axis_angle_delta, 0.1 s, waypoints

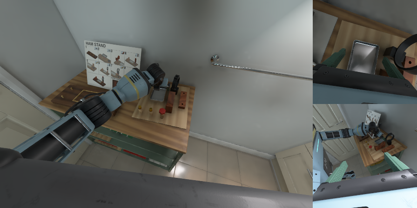R 328 -319 370, 36 82 -45, 90 -43 -6, 110. L 712 47 62, 50 -6 -86, -12 -99 0, 110. Base. Camera 181 9 528, 64 7 -77, 11 -99 0

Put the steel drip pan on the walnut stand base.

right position: 0.0 0.0 -0.1; rotation: -0.61 0.49 -0.63 0.1
left position: 1.4 -0.2 -2.2; rotation: -0.02 -0.86 -0.51 0.2
base: 0.0 0.0 0.0
